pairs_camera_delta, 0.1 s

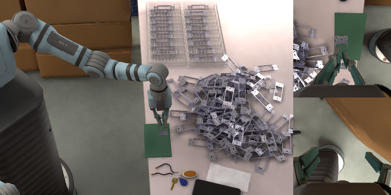R -409 445 1533, 1 67 74, -67 55 -50, 120. L 56 90 1754, 8 74 67, -99 11 0, 9. Camera 1420, -1 -67 -74

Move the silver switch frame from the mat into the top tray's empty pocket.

R: position x=+0 y=-1 z=+0 rotation rx=-0.1 ry=+0.0 rz=+0.0 grip=+1 | L: position x=+3 y=-42 z=+24 rotation rx=+0.0 ry=-7.8 rz=-7.8 grip=+1
